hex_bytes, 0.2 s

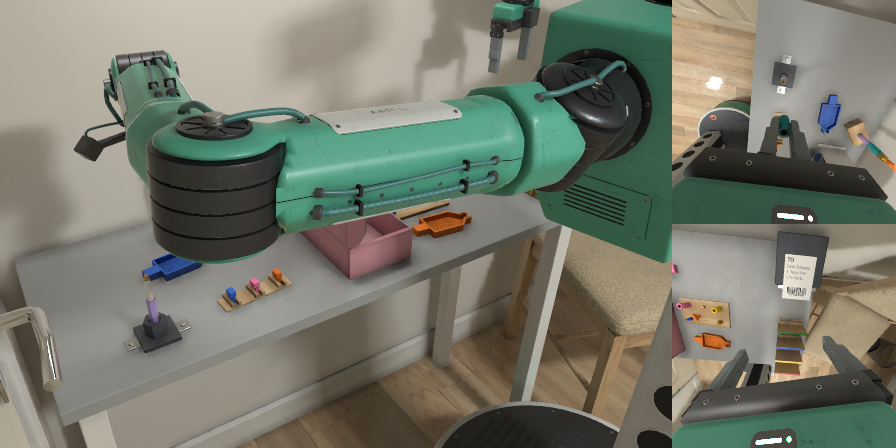R 369 402 1298, 0 100 0, 68 0 73, 110. L -243 471 764, 0 100 1, -53 -1 85, 16. Base. Camera 667, 0 53 85, 100 0 0

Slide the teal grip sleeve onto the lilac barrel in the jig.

8007FB7FE8008008000009BF7978D4800800800FF0800800800
